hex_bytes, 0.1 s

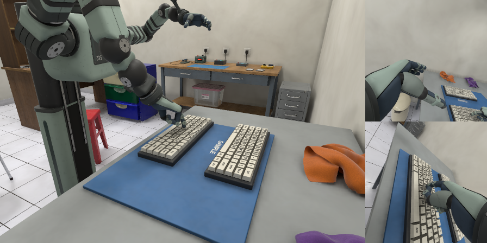R -38 268 597, 1 100 -1, 91 0 42, 0, tips 27 66 79, 24 93 102, 5 34 54, -8 32 49. L 62 -32 1012, 1 42 -91, -99 9 3, 81, tips 13 10 103, 18 -89 104, 3 -89 105, -11 -90 102. Base. Camera 311, 0 37 93, 100 0 0

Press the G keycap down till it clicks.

8077F680D80380083CFE8800800800800800800800800800800800800800800800800800800000800800800800800800800800800800800800800800800
